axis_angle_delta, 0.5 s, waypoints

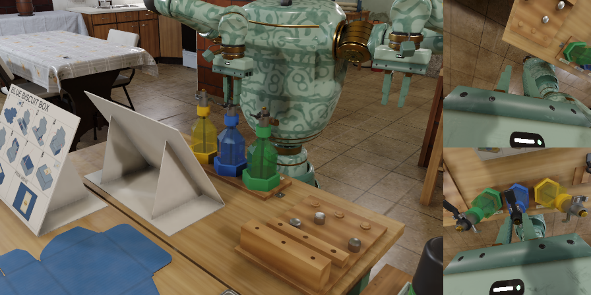R 406 -15 244, 1 0 -100, -14 -99 0, 22. L 390 411 308, 1 0 -100, -1 -100 0, 25. Base. Camera 1355 536 590, -77 -48 -42, -53 85 1

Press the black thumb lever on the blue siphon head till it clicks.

right position: 0.0 -0.1 -1.6; rotation: -0.44 0.89 0.14 0.3
left position: 0.1 0.0 0.0
base: 0.0 0.0 0.0
